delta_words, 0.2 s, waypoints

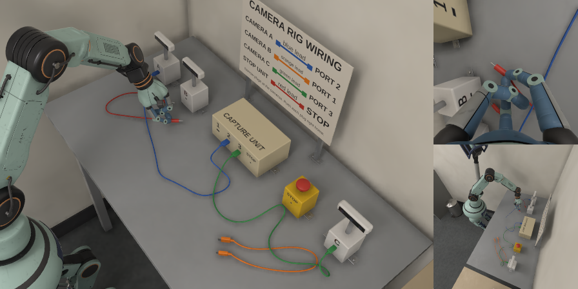R -152 1106 1015, 42 90 -11, -90 43 0, 13, tips 0 28 100, 7 4 145, -6 3 144. Base. Camera 2010, 0 77 63, 100 0 0

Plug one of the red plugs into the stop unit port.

R right 24 up 11 near 46 tipnear 4 ccw 4 tipright 1 open 12t500500500i477498485m523498485 B500500500
